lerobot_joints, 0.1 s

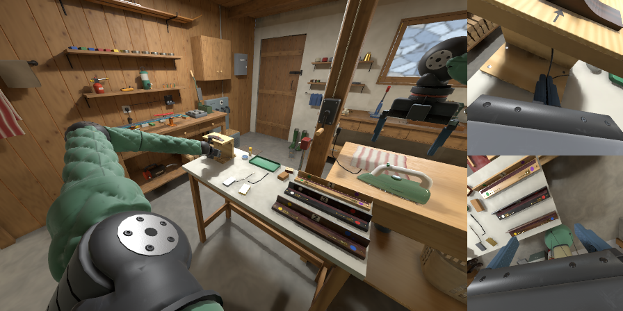R joints 110 18 -89 88 -71 97 -108, 763 90 1258, 0 0 -100, 0 -100 0, 110. L joints 53 98 -76 96 39 -22 64, 662 908 916, 74 33 -58, 40 -92 0, 1. Torso joints 662. Camera 120 78 1448, 56 68 -48, 77 -64 0
{"right_j1.pos": 110.2, "right_j2.pos": 18.1, "right_j3.pos": -89.0, "right_j4.pos": 88.3, "right_j5.pos": -71.2, "right_j6.pos": 97.4, "right_j7.pos": -108.3, "right_grip.pos": 100, "left_j1.pos": 53.0, "left_j2.pos": 98.3, "left_j3.pos": -76.5, "left_j4.pos": 96.4, "left_j5.pos": 39.0, "left_j6.pos": -22.2, "left_j7.pos": 64.3, "left_grip.pos": 1, "t1.pos": 662.3}

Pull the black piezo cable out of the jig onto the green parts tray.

{"right_j1.pos": 110.2, "right_j2.pos": 18.1, "right_j3.pos": -89.0, "right_j4.pos": 88.4, "right_j5.pos": -71.2, "right_j6.pos": 97.4, "right_j7.pos": -108.3, "right_grip.pos": 100, "left_j1.pos": 50.1, "left_j2.pos": 99.7, "left_j3.pos": -73.8, "left_j4.pos": 98.1, "left_j5.pos": 50.9, "left_j6.pos": -25.1, "left_j7.pos": 54.4, "left_grip.pos": 0, "t1.pos": 662.4}
